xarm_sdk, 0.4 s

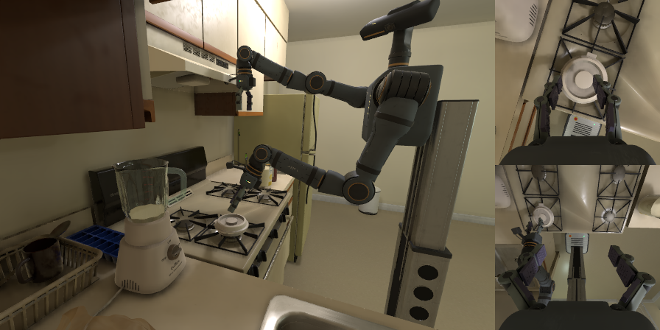R 627 7 490, 0 0 -100, 0 -100 0, 106. L 574 242 138, 47 14 -87, 33 -94 2, 57. Camera 232 966 479, 36 -91 -23, -93 -37 1
right.set_servo_cartesian([627.2, 6.7, 489.6, 179.9, 0.2, 0.0])
right.set_gripper_position(850)
left.set_servo_cartesian([574.2, 242.3, 138.2, 178.7, -29.3, 19.8])
left.set_gripper_position(454)

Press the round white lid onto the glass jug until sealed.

right.set_servo_cartesian([627.4, 6.9, 489.5, 179.8, 0.2, 0.0])
left.set_servo_cartesian([573.6, 223.0, 115.4, 179.7, -29.3, 17.9])
